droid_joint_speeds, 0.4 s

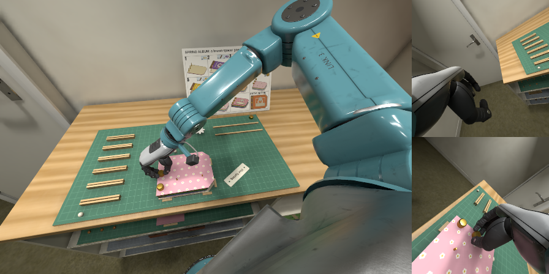R joints 124 37 -130 124 65 -26 40, 433 -74 57, -1 0 -100, 48 88 0, 12, tips 14 33 124, 24 59 125, 6 60 125. L joints 69 110 -23 125 105 -78 26, 362 417 307, 0 0 -100, -100 0 0, 13, tips 17 -27 107, 17 -67 108, 6 -44 74. Torso joints 236. Base. Head -37 47. Camera 162 -48 469, 54 -41 -73, -60 -80 0

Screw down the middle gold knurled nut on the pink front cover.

[-0.57, -0.15, 0.67, 0.30, -0.72, -1.72, 1.99, 1.00, 0.002, 0.008, -0.004, -0.002, -0.006, -0.001, 0.000, -0.005, -0.002, 0.00, -0.01, 0.00, 0.00, -0.01, 0.00, 0.00, 0.86, 0.000, 0.000, 0.000, 0.000, 0.000, 0.000, 0.000, 0.000, 0.000, 0.001, 0.000, 0.000, 0.000, 0.00, 0.00]
